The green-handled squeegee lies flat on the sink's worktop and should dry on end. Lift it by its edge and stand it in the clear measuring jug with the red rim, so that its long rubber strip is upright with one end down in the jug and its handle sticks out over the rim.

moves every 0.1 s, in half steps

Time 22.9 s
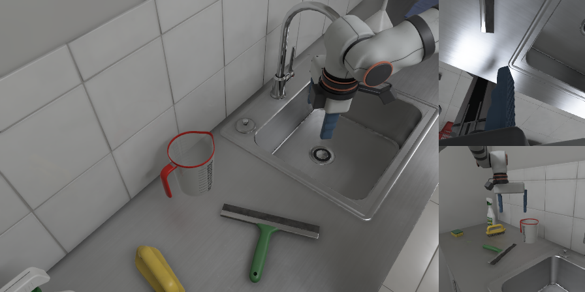C549 R552638379500600500493500600096e618564374

R502498498
hold
R498498502500500502500
R495498510500502506500
R491498521498502508500
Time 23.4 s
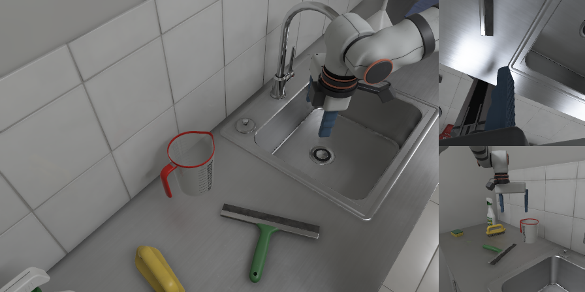C549 R551638380497600500494500600096e619565375

R488498529499504510500
R484500537499506514500
R482502543497506516500
R481506551497508518500
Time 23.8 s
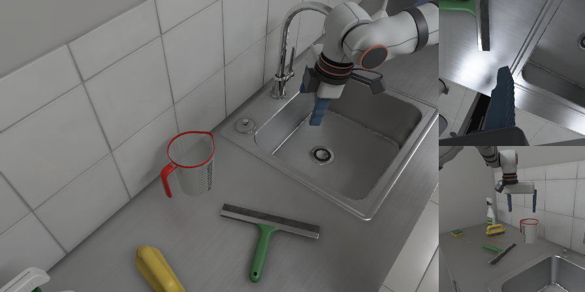C549 R547638390487599497497502600096e622573382

R479512555497510520500
R479520557497512522500
R479528559497514520500
R479536559495516520500
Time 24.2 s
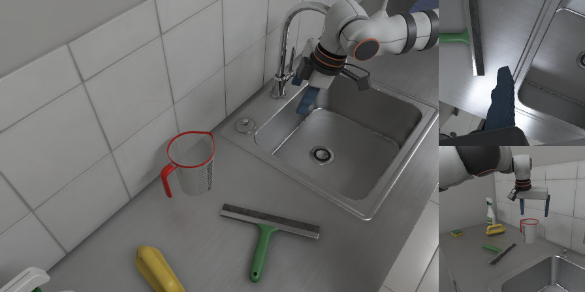C549 R543642402473596496505505600096e626589391

R479540559495520518500e507608522
R481546557497522516500e495610512
R483552553499522512500e484612501
R482560539498522508500
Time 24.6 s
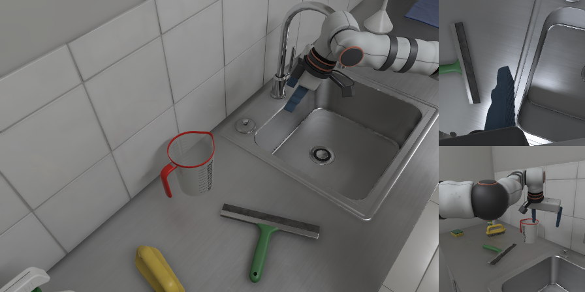C549 R539654416460592498521511597096e625613394

R477566519496522502500
R472572496494520498500
R464574472494516494500
R461568452493512490500
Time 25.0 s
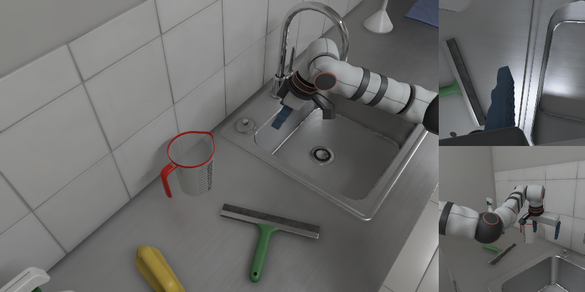C549 R532670414462593498534515593096e614633385

R458554432493508486500
R457538418495504482500
R459520406497500480500
R462504400499496480500
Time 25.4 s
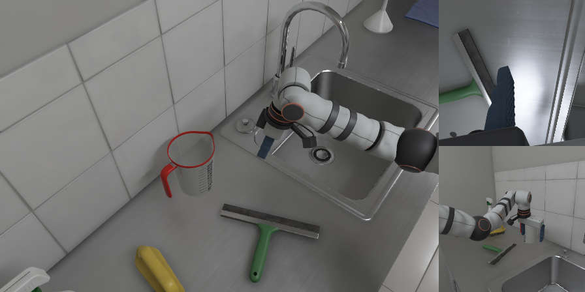C549 R522677396475597495538514592096e596641369

R466490402501494482500
R471480406501492484500
R477472413503492486500
R484468425505492488500
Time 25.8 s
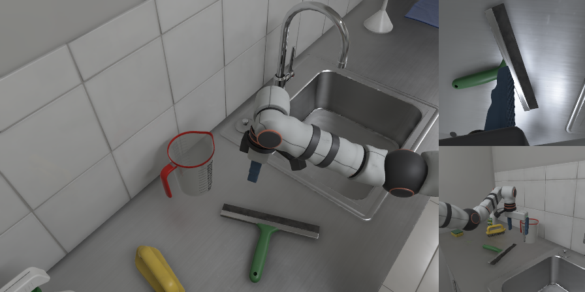C549 R516673376487599497534507594096e584638353

R488470437505492490500
R493474450504494492500
R496480466502496494500
R501488480
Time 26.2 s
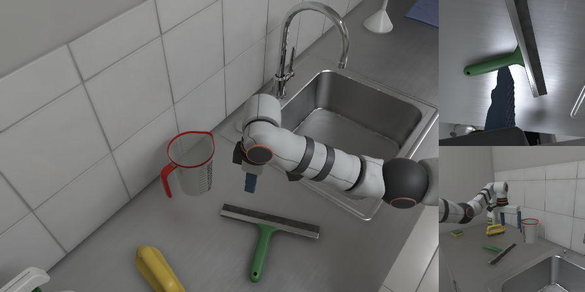C549 R514668367493600499530503595096e578633344

R502494492500498500500
hold
hold
hold
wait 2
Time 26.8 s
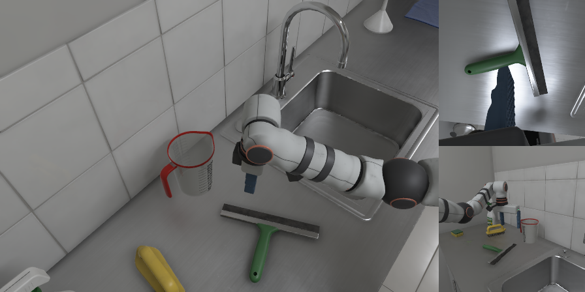C549 R514667366493600499530503595096e578633344

R504498496
R506498496
hold
hold
hold
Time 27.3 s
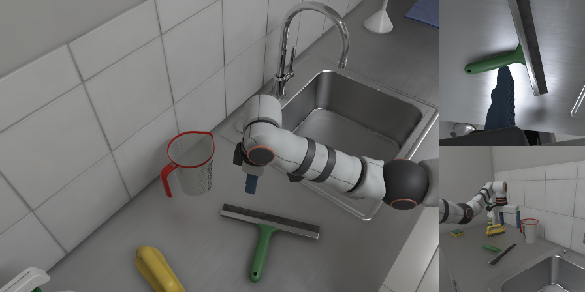C549 R514667366493600499530503595096e578633344

R502502498
R504512498e500514500
R504528498e500532500
R502542498e500542500
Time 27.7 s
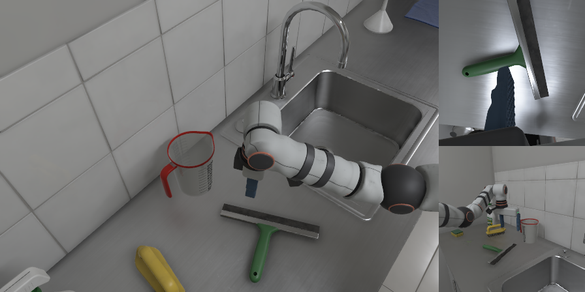C549 R514672366493600499530503595096e579637344

R502550498e502546500
R502548498e502544500
R502544498e500542500
R504540498e500542500
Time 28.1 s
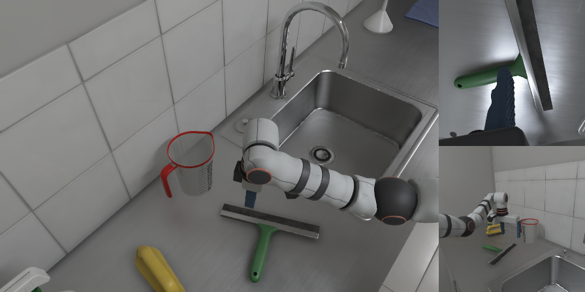C549 R514683366493600499530503595096e579647344

R504538498e500540500
R502536498e500538500
R502534498e498538500
R502526498e498534500
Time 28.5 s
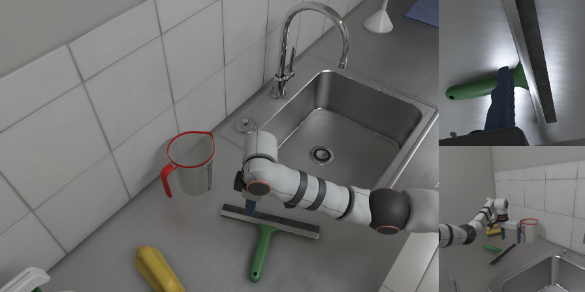C549 R514691366493600499530503595096e579656344

R502512498e498518500
hold
R504498498
hold
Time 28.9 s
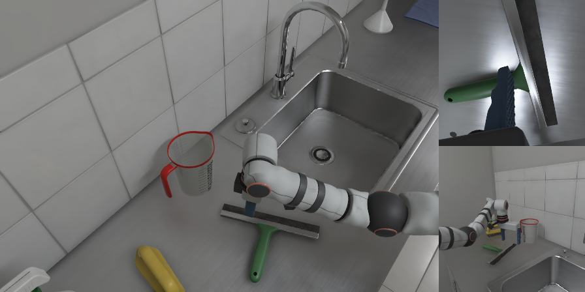C549 R514692366493600499530503595096e578658344

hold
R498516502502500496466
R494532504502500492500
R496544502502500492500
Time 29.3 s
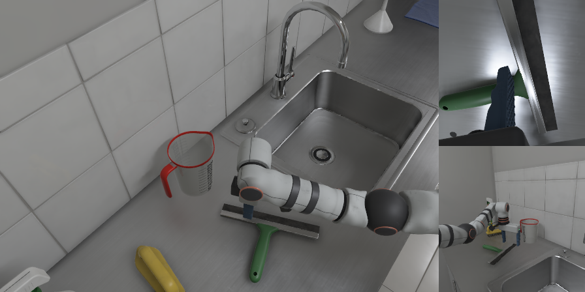C549 R513697367497600499530502595076e577655343

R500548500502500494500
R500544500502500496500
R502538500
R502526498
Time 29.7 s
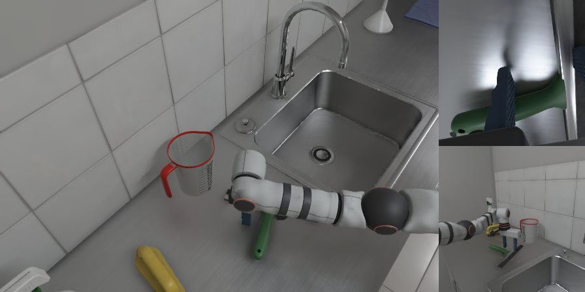C549 R513705368500600501530499595062e576652342

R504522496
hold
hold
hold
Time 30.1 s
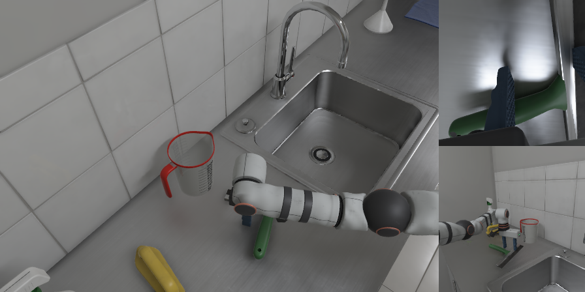C549 R513706368500600503530497595062e576652341

R502506496
R502492496
R502476498
R502464498
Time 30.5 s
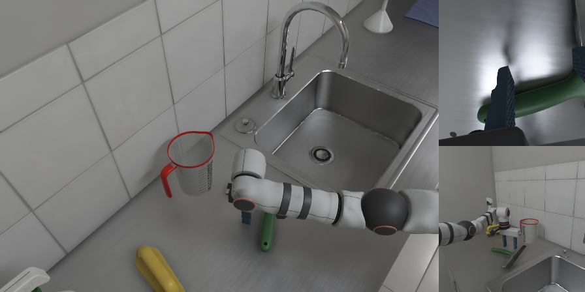C549 R513703368500600501530499595062e576653342

R504464496
R504476496
R502488498
R502496500
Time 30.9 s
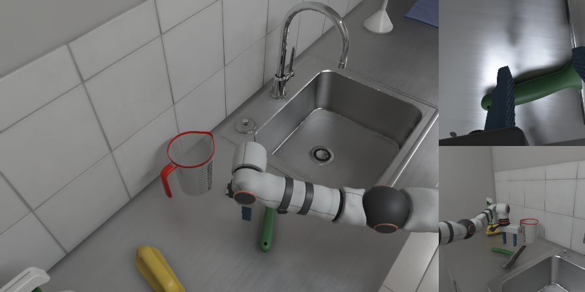C549 R513699367500600500530500595062e575651342

hold
hold
R499478510502498506500
R492458529503496512500
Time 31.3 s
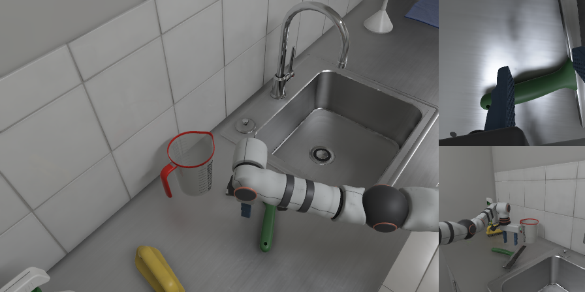C549 R512696370497600501529500596062e576651343

R491438549505492518500
R492434563505490522500
R497482560505492518500
R503536550503494512500
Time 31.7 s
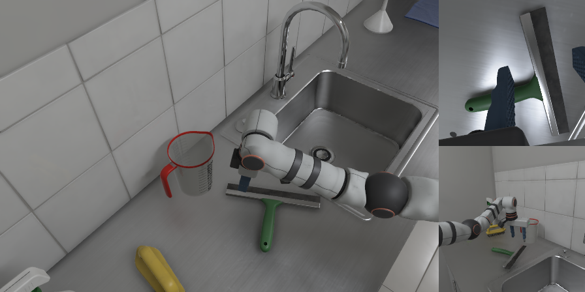C549 R511689382484599504523500597062e577650349

R504550532502496506500
R505534518
R506516506
hold
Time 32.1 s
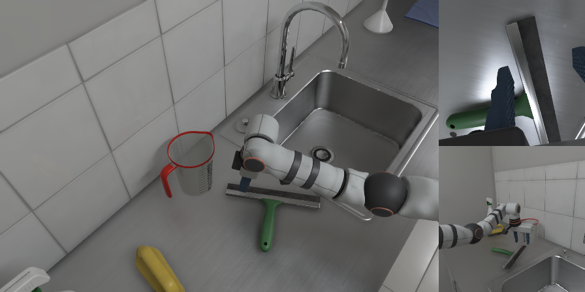C549 R511695386482598504522500598062e579654352

hold
hold
R502512498500498500500
R502524498
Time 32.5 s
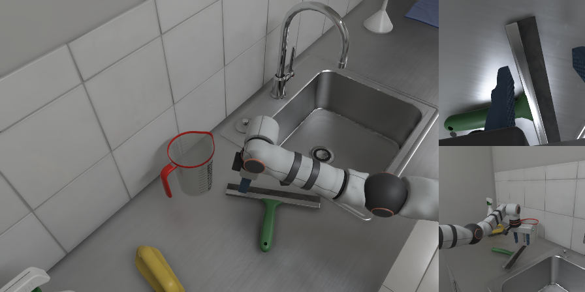C549 R511697386482598504521500598062e580654352

R504532498
R502534498
R502534498
R504528498
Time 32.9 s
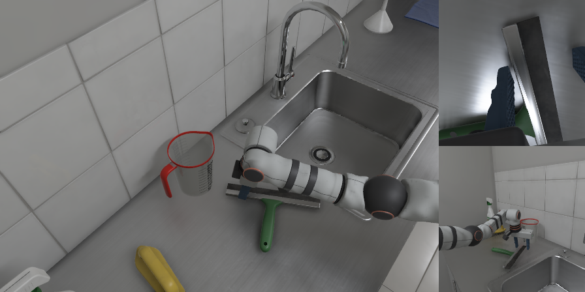C549 R511705386483598504521500598062e580656352

R504520498
R502510498
hold
R502500498
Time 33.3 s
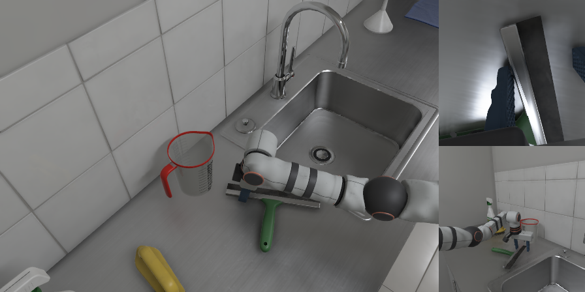C549 R511707386482598504521500598062e580657352

hold
hold
R502500498500500500460
R502500498500500500460
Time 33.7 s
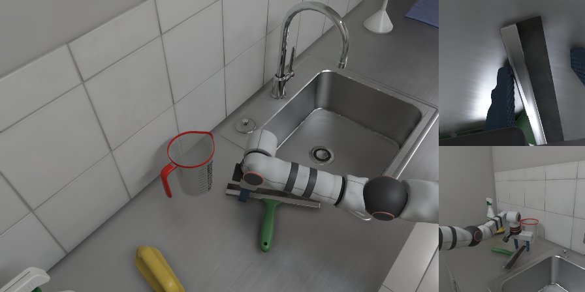C549 R511707386482598504521500598060e580657351

R502500498500500500460
R502500498500500500460
hold
hold
R507484510502506500500
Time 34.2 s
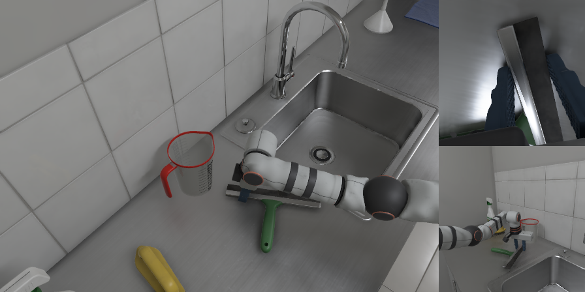C549 R511707386483598504521500598037e580656351

R509464524506514500500
R512436537510526499500
R511412545512534503500
R505396548515540511500
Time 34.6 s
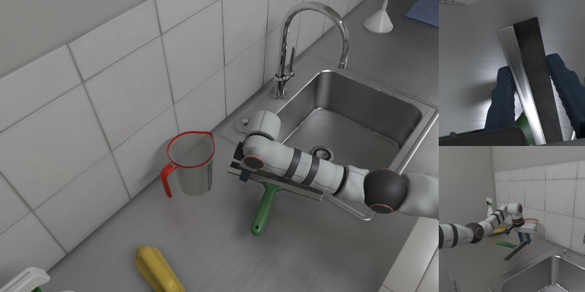C549 R512692396482597516542493591037e580653353

R495386546517542517500
R484384539517540525500
R476382531518538533500
R467382526518534539500
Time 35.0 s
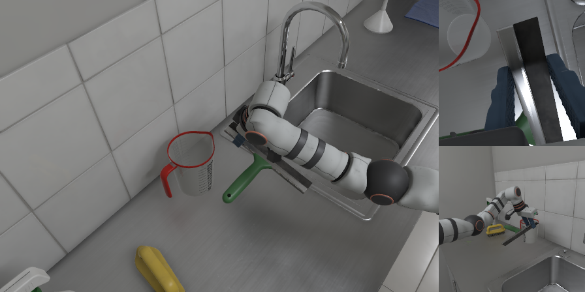C549 R508667405470589535569494572037e578646353

R463386520518530541500
R461388512519526545500
R460390508519522549500
R460394506521518549500
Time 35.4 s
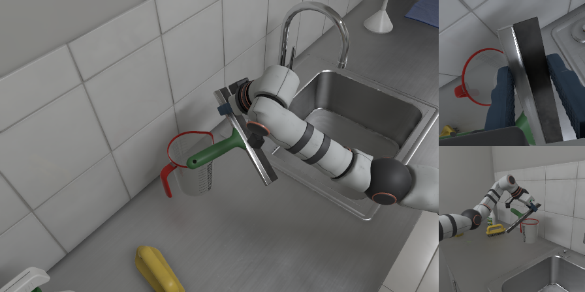C549 R499643408451568554581511558037e576640350

R462400504521516551500
R466406504523512551500
R468410502525510551500
R472420500525506549500
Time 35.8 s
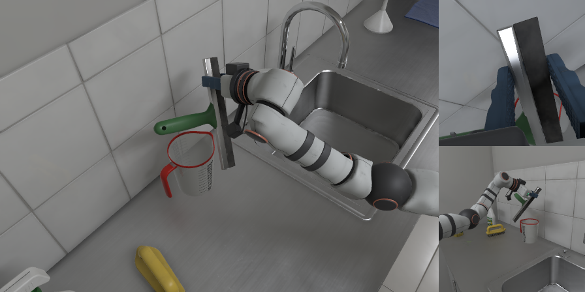C549 R490622409437536569578532554037e575640347

R476432501529502548500
R480450503533500544500
R484468505534496538500
R488488505534492528500
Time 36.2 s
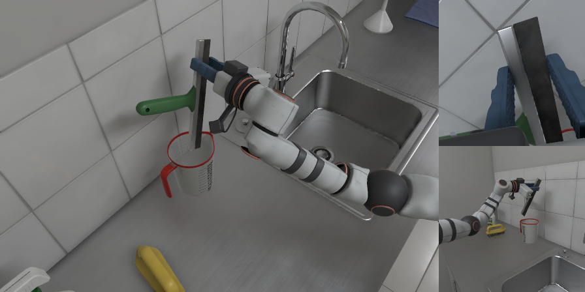C549 R486613410431498572566541564037e576647348

R494502504531490518500
R498510502523490511500
R502510500514492503500
R504504500
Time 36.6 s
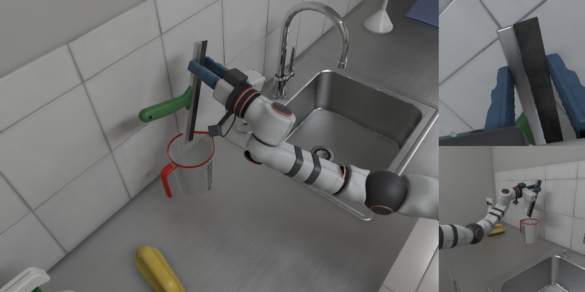C549 R485615411427484566559534573037e580654353

hold
R504498498500500502500
hold
R504498498
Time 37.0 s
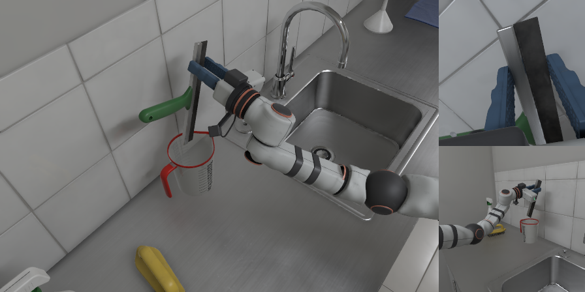C549 R484615411427483566558534573037e580654353

hold
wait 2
R506494496
hold
hold
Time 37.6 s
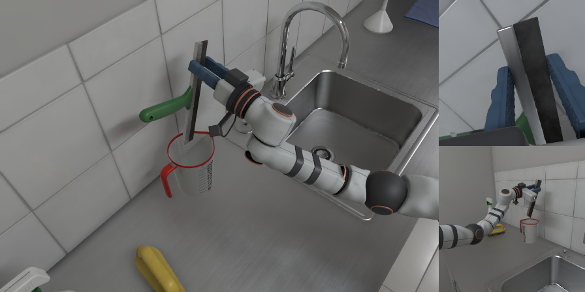C549 R485615411427483566558534573037e580654353

hold
R504520498
R504544498500502502500
R502566500
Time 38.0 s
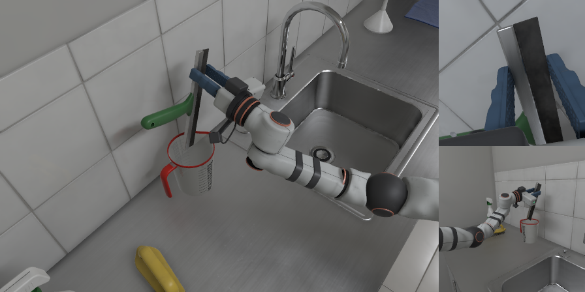C549 R485621411428483567559535573037e581657354

R502582500502500502500
R504590500502500502500
R504592498
R504584498
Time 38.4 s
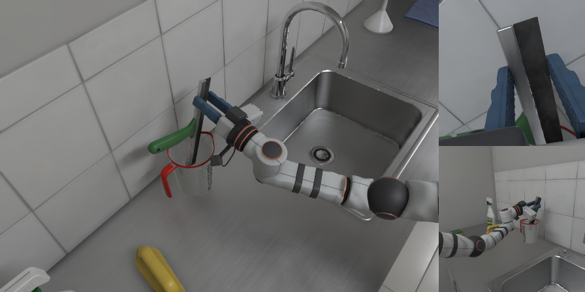C549 R485639411428482567559535573037e586665356

R502574498
R502560498
R504548496
R504532496
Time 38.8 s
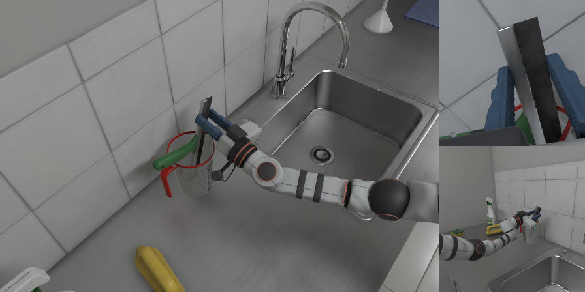C549 R485655411428482567559534573037e588667357

R504516498
R504506498
hold
hold
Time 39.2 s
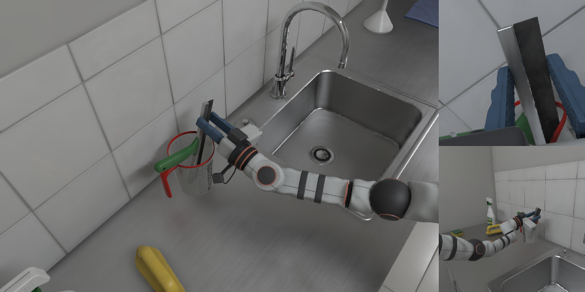C549 R485656411428480567559535573037e589667357

hold
R502498498500500500500
hold
hold
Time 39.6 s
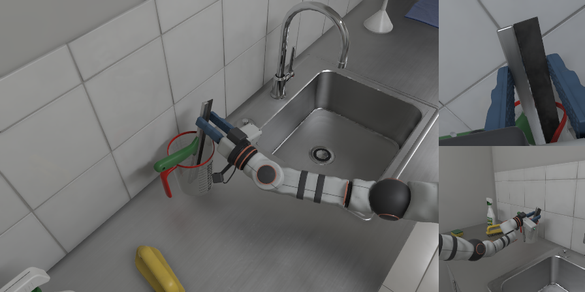C549 R485656411428481567559535573037e589667357

hold
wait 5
R502498498500500500540
R502498498500500500540
R502498498500500500540
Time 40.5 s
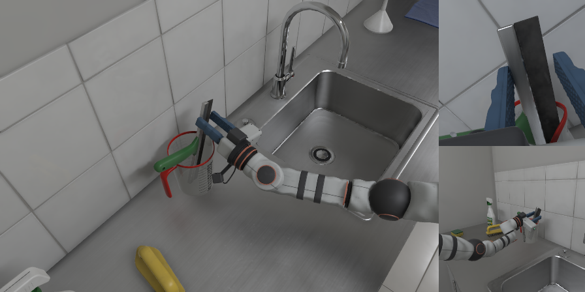C549 R485656411428481567559535573055e588667357

R504496498500500500540
R504496498500500500519
hold
R502498496
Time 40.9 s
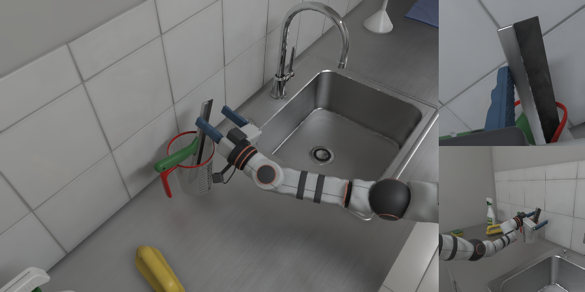C549 R485656411428481567559535573096e589667357

R497498490
R495496488
R497496488
R507496484
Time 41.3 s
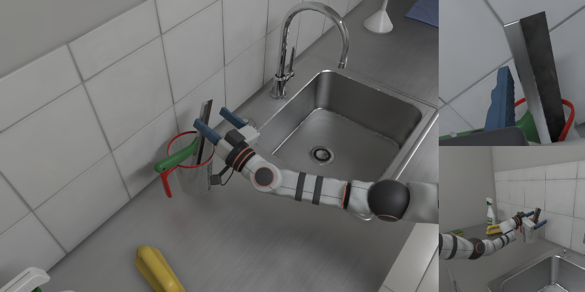C549 R484656409428481567559535573096e587667356

R521496477
R534492468
R544488457
R549486453
